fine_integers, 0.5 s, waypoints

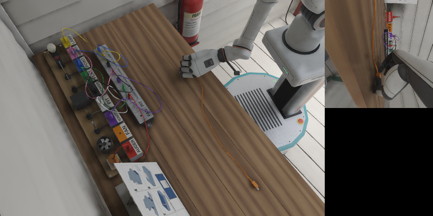R 579 -119 5, 36 -67 -65, 91 39 11, 9, tips 22 45 153, 25 89 157, 9 62 105, -14 57 94, -31 56 84. Base. Camera 947 606 1119, -15 -44 -89, -94 33 0
57872,-11908,479,13263,19121,-4819,882,2202,4504,15328,2508,8873,15674,882,6159,10549,-1422,5714,9371,-3051,5572,8438,0,0,0

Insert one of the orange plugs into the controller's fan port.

57903,-11981,225,13276,19099,-4811,0,2454,5009,15490,2611,7923,15697,873,6163,10564,-1419,5719,9364,-2957,5533,8389,13,-19,1
